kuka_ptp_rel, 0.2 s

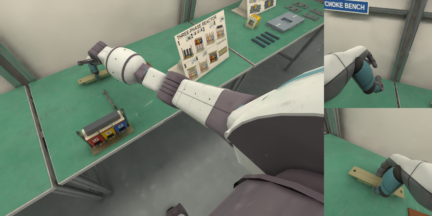R joints 62 13 -39 51 26 -51 31, 945 -119 799, 2 17 -98, 100 -8 1, 34, tips 21 31 153, 30 85 155, 6 86 154. L joints 99 83 -98 103 36 -14 99, 759 480 1144, 52 -52 -67, -84 -43 -32, 18, tips 24 -31 134, 25 -86 135, 8 -54 93. Torso joints 536. Base. Camera 129 -41 1500, 45 -32 -83, -58 -82 0

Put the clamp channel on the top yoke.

R: PTP_REL {A1 -1.46, A2 2.71, A3 -0.73, A4 8.42, A5 -0.33, A6 -4.92, A7 3.35}
R: GRIP(19.2)
L: PTP_REL {A1 -0.02, A2 -0.01, A3 0.02, A4 0.04, A5 -0.07, A6 -0.06, A7 0.06}
L: GRIP(18.5)
